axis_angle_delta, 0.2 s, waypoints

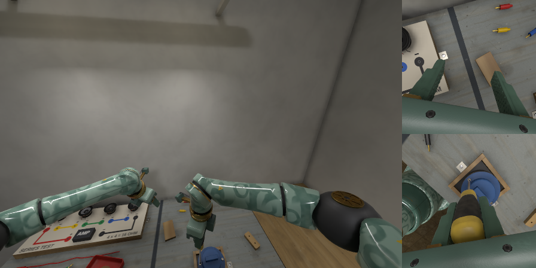R 430 81 200, 1 2 -100, 99 -15 1, 29. L 551 340 179, 42 -5 -90, -15 -99 -2, 66. Base. Camera 135 19 687, 92 18 -35, 20 -98 0

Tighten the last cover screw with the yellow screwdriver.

right position: 0.0 0.0 0.1; rotation: -0.02 0.00 1.00 23.0; gripper: 0.0
left position: 0.0 0.1 0.1
base: 0.0 0.0 0.0
